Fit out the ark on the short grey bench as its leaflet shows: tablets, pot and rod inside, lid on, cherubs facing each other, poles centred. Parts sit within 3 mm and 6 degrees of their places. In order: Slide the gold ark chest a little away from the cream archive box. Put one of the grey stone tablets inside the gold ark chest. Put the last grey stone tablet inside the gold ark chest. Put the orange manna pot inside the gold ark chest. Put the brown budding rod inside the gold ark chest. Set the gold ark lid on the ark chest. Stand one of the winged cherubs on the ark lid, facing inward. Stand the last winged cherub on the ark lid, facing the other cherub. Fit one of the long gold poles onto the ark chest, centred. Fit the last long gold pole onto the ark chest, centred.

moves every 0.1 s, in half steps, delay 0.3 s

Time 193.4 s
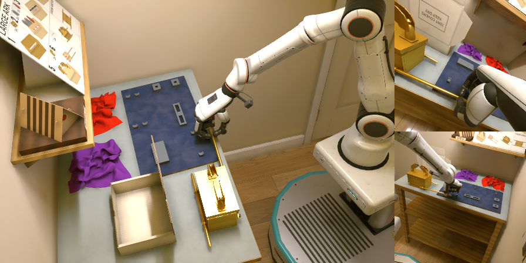C550 R497778476504599486401502485000t524555655i526577657m510564589r486562580l469559572e598646466

R510510455493500499500
R511510459494500498500
R510508464496500499500
R508504467496500499500
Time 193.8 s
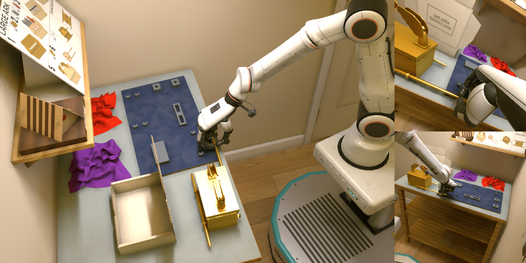C550 R499780466505598482401502485000t524555655i526577657m510564589r486562580l469559572e599645463

R508502470
R507500477
R504500483499500502500
R505500485
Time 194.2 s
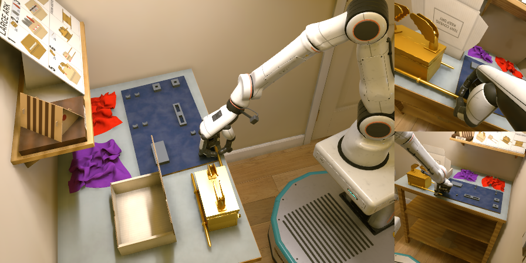C550 R501782458506598480401503485000t524555655i526577657m510564589r486562580l469559572e599645462

R503498487
R503498487
hold
hold
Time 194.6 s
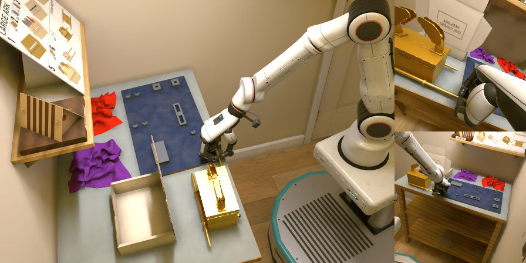C550 R502782455505598479401502485000t524555655i526577657m510564589r486562580l469559572e600645461

hold
hold
R506498481
R511498459
R513498448
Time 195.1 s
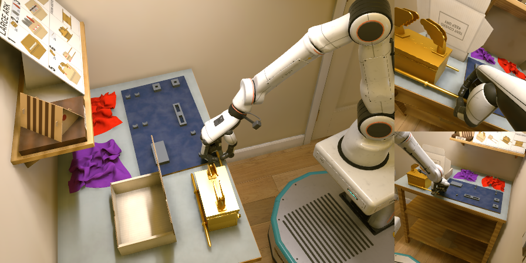C550 R502782454505598479401502485000t524555655i526577657m510564589r486562580l469559572e600645461

R512500450
R511498451
R512498455
R509498468502500501500
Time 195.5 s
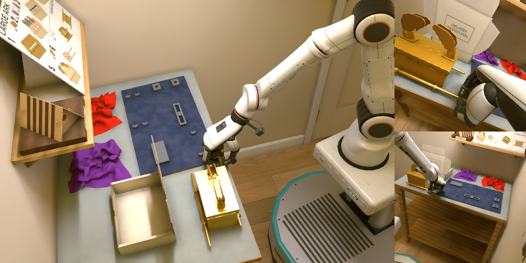C550 R504782444505598479401502485000t524555655i526577657m510564589r486562580l469559572e602644457

R504498480
R504498490
hold
hold
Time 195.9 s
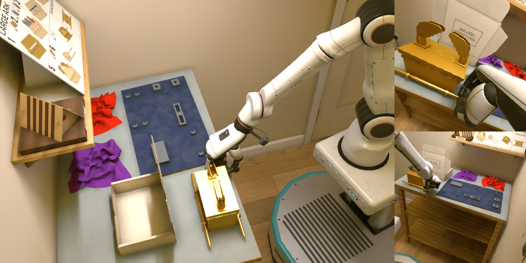C550 R506781437505598480401502485000t524555655i526577657m510564589r486562580l469559572e604643455

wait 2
Rt502508496i502489493
Rt501503499i501496498
Rt500499500i500501500
Rt500499500
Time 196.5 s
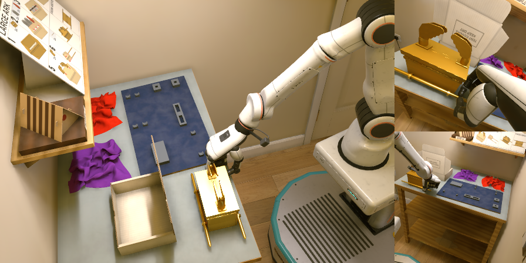C550 R506781437505598480401502485000t524555655i526577657m510564589r486562580l469559572e605643455

Rt500498500i500502500
Rt500497500i500503500
Rt500494500i499507500m500499503r500499502l500499502
Rt500494500i499507500m500499508r500500505
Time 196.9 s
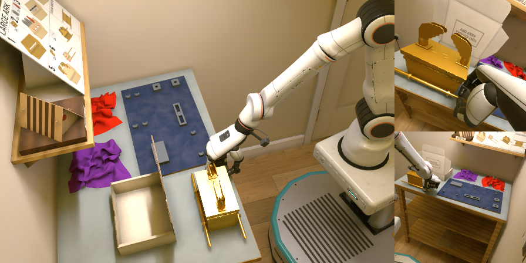C550 R506781437505598480401502485000t524553655i526578657m510564589r486562580l469559572e605643455

Ri499505499m499499508r500498506l501497507
Rm499500509r500495506l501499504
Rm499499508r500497507l501498508
Rm500498506r499501505
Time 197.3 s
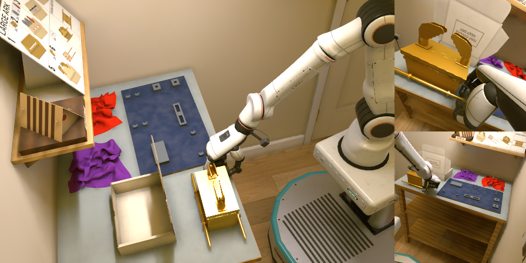C550 R506781437505598480401502485006t524547655i525586657m509563596r486561584l469558575e605643455

Rm500499504r500501505l501499505
Rm500500503r500500503
Rm500501502l501500502
Rr500499501
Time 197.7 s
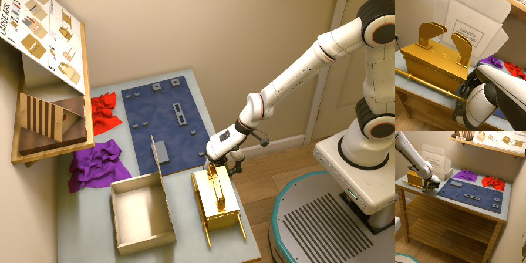C550 R506781437505598480401502485006t524546655i525587657m509561603r486559591l469556583e605643455

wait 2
R498482509t500495500i499505500
R496464520t500489500i499511500
R497448534499502504500t499488500i498512500
R498442546498502509500
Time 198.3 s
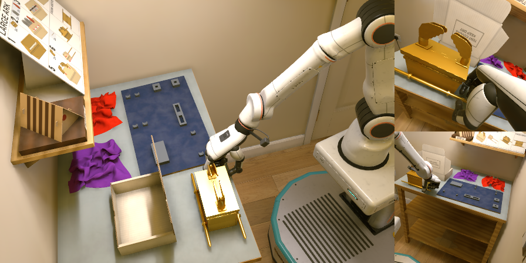C550 R506781437505598480401502485007t524546655i525587657m509561605r486557594l470555585e605643455

R500440555498502511500
R499440560498502514500
R499438560497504516500
R498440557498504514500
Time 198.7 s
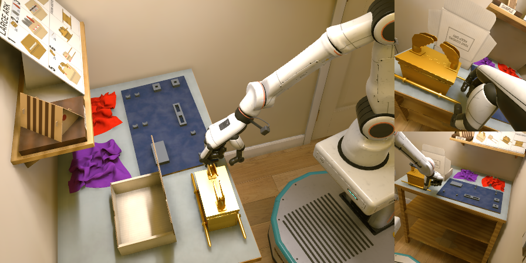C550 R504770445500598479401497486025t523534655i523600657m509562605r486557594l470555585e615641456

R499452544499502510500
R499468531499502507500
R499482520499502504500
R499490510500500503500
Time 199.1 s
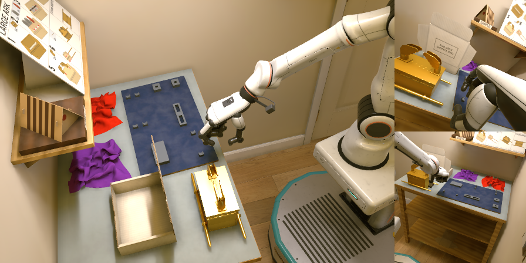C550 R503757457488597477402485489026t523533655i523600657m509562605r486557594l470555585e623640455

R499494504
R500498503
hold
hold
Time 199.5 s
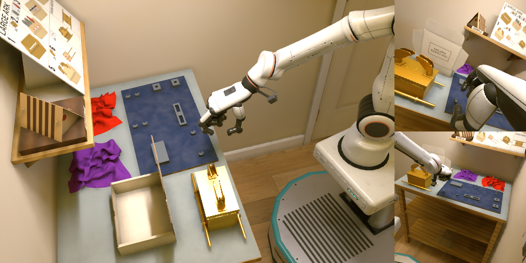C550 R503753461485596477402482489026t523533655i523600657m509562605r486557594l470555585e624640455

hold
hold
hold
hold
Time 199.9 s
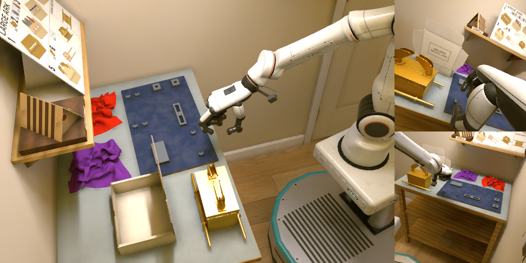C550 R503753461485596477402482489026t523533655i523600657m509562605r486557594l470555585e624640455

hold
hold
hold
hold
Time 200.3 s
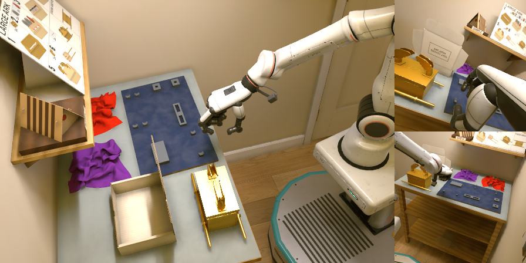C550 R503753461485596477402482489026t523533655i523600657m509562605r486557594l470555585e624640455

hold
hold
hold
hold
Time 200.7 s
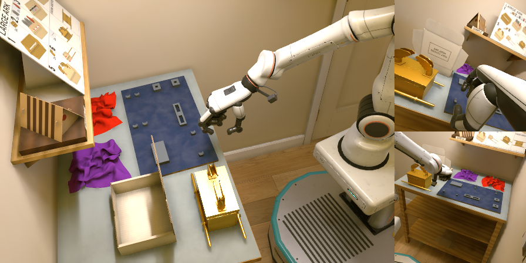C550 R503753461485596477402482489026t523533655i523600657m509562605r486557594l470555585e624640455

done
